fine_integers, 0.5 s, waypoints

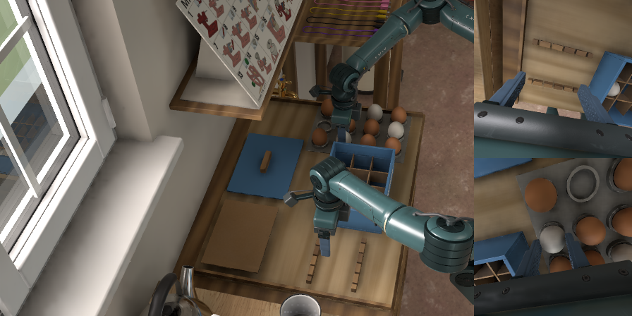R 503 -264 60, 1 -1 -100, -20 -98 1, 40. L 539 143 140, 0 0 -100, -19 -98 0, 86. Base. Camera 513 1111 1428, 15 -68 -72, -99 -10 -11
50336,-26369,5996,31185,-3108,121,3997,53863,14316,13961,-31238,3008,11,8628,0,0,0

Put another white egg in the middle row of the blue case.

50321,-26382,9424,31186,-3111,125,3773,53862,14318,13962,-31239,3006,11,8628,-2,0,0
